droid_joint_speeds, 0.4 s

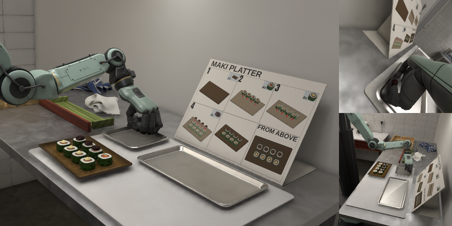R joints -27 26 75 -35 -93 72, 640 172 15, 0 0 -100, 64 -77 0, 15, tips 22 33 129, 23 81 131, 8 53 90, -13 48 80. Torso joints 683. Base. Camera 302 -1022 473, 32 90 -29, 95 -32 7

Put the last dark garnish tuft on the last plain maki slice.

[0.00, 0.00, -0.03, 0.00, 0.03, 0.02, 0.94, 0.000, 0.012, 0.000, 0.003, -0.012, 0.000, 0.000, 0.000, 0.000, 0.000, 0.000, 0.000, 0.000, 0.000, 0.000, 0.000]
